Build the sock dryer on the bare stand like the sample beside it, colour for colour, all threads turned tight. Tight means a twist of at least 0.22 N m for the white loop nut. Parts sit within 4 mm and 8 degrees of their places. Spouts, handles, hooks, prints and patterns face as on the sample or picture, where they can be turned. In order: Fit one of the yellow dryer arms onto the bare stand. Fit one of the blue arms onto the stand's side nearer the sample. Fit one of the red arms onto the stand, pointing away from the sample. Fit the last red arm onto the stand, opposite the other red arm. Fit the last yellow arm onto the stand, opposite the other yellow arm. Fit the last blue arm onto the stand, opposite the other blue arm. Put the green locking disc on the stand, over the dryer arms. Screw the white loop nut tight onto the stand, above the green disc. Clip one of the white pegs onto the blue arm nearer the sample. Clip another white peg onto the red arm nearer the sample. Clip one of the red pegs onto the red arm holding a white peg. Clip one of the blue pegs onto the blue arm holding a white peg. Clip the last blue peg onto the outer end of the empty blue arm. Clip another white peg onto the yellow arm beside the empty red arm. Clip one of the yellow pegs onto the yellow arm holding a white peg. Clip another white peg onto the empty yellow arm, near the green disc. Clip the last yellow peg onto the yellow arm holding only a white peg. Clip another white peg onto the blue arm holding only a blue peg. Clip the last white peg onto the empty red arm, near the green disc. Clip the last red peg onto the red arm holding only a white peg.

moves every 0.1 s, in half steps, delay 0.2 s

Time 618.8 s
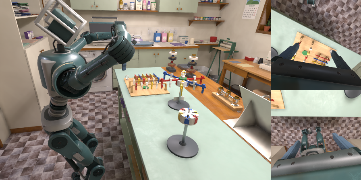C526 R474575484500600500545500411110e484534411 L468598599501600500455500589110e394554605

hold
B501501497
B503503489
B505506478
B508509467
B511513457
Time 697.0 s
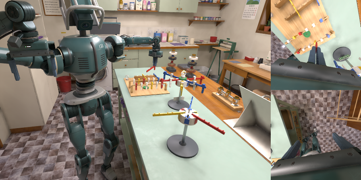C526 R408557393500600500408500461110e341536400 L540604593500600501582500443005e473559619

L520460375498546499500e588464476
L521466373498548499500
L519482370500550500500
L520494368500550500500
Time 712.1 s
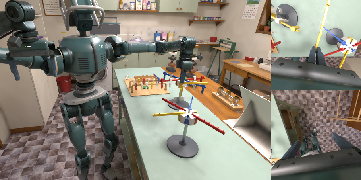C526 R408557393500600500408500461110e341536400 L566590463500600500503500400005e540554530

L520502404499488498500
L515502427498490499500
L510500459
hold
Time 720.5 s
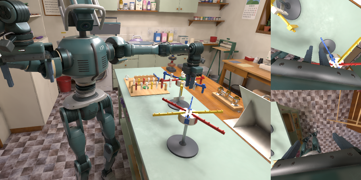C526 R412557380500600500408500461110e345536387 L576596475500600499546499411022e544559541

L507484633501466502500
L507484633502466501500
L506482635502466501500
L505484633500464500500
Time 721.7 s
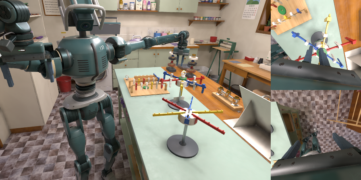C526 R412557380500600500408500461110e345536387 L580592560500600500595500468022e515559590

L506548623500474500500
L505558610500476500500e475504515
L504570593501480498500e486508511
L505590581501484498500e494512507
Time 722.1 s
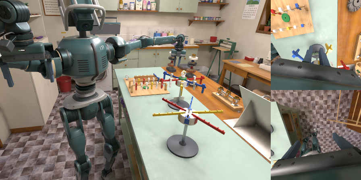C526 R412557380500600500408500461110e345536387 L581603585499600499599501487022e508558594

Re500500500 L504606572502488499500e502512499
L504610566502490501500e511514491
L505600560500490500500
L502578549501492498500
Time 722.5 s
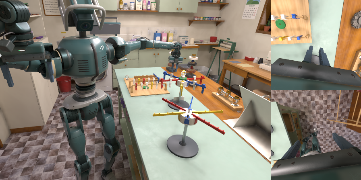C526 R412557380500600500408500461110e345537387 L582624601499600500600501497022e509561594

L502552534501494498500
L501526517
hold
hold
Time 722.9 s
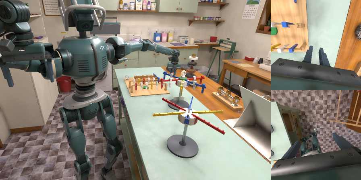C526 R412557380500600500408500461110e345537387 L582636609499600499600501501022e513563591

hold
B499501501
B493505506
B483512517
B471519529
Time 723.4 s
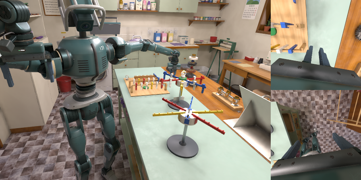C526 R412557380500600500408500461110e345537388 L582636609500600500600500501022e512563593

B460525538
B454529543
B454530543
B458527540
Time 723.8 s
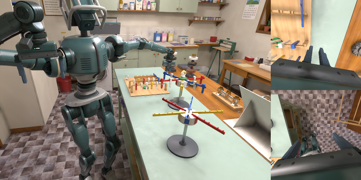C526 R419557395500600500412500453110e353537399 L569636639499600500599501510022e498562620

B467522533
B478515523
B490507511
hold
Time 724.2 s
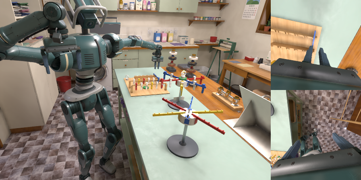C526 R427557416500600500418500443110e360537410 L548636675500600499598500521022e482563645

hold
hold
hold
hold
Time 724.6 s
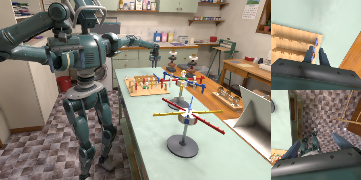C526 R428557417500600500418500443110e361537410 L547636676500600500598500522022e482563645

hold
hold
L502520501
L504542499
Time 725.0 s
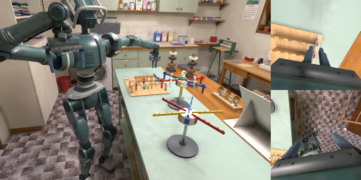C526 R428557417500600500418500443110e361537410 L547636677500600500598500522022e482563645

L505552497
L505548497501500498500
L502528501
hold
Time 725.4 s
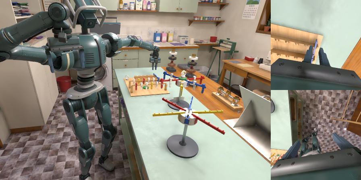C526 R428557417500600500418500443110e361537410 L547645676499600499598501522022e486564643

L500500500
hold
hold
hold
L500518500
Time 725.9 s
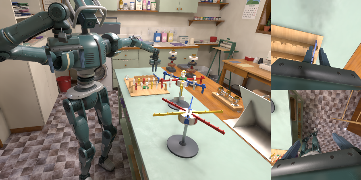C526 R428557417500600500418500443110e361537410 L547647676500600500598500522022e487564643

L498534501499498502500
L499536502
L500526500
L500514500
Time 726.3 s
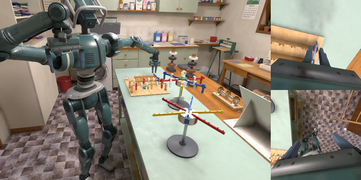C526 R428557417500600500418500443110e361537410 L547653676499600499597501523022e491564641

hold
hold
L500500500502500501478
hold
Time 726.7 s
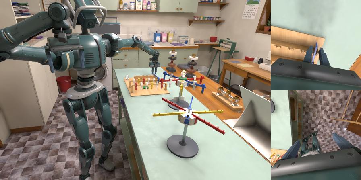C526 R427557417500600500418500443110e361537410 L547654676500600499597501523022e493565640

L500500500500500500500
hold
hold
hold
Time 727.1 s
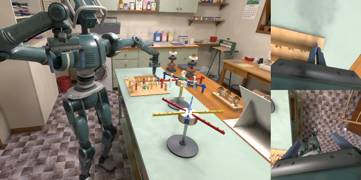C526 R427557417500600500418500443110e361537410 L547654676499600500597501523005e492565640

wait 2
L500480500
L499454498
Re500500500 L497426495e455482524
L499412489
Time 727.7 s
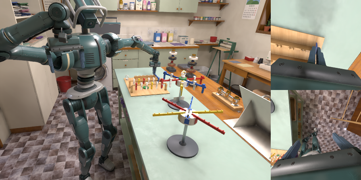C526 R428557417500600500418500443110e361537410 L547650676499600500597501523005e489564642

L498418464500504500500
L496434434500506500500
L495444405498508499500
L494448386498510499500
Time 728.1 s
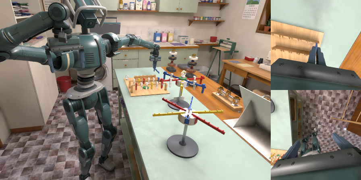C526 R428557417500600500418500443110e361537410 L547633669500600501598500521005e478559647

L493448375498512501500e471492508
L492448372499512502500e484496504
L494448373498512501500e496498501
L492450372498512501500e511500497
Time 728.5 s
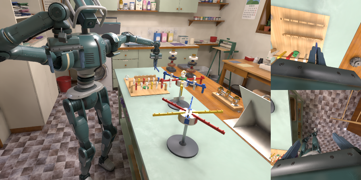C526 R427557417500600500418500443110e361537410 L545621645501600501599499513005e472556649

L494450371498514501500e525502493
L494450373498514501500e532504491
L492450372498514501500
L493450375499516502500
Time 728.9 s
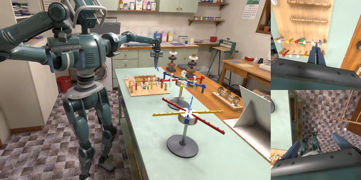C526 R427557417500600500418500443110e361537410 L544611618500600501600499504005e475556648

L494454373499516502500
L494460373498516501500
L493466369498516499500
L491472366500516500500
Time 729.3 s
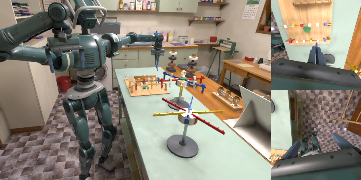C526 R428557417500600500418500443110e361537410 L542601592500600501600500492005e489558642

L492474364499518502500e591508431
Re498496501 L492476364498518501500e590500420
L493480367498516499500e582496412
L493486369501516498500e577494402
